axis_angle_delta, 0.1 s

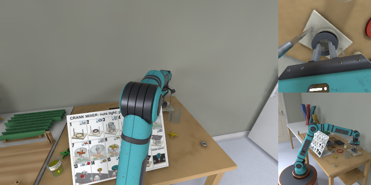R 822 -198 853, 0 0 -100, -87 50 0, 25. Base. Camera -37 -81 1393, 88 7 -47, 7 -100 -1

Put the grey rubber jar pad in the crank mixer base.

position: -0.1 0.2 -0.7; gripper: 2.8
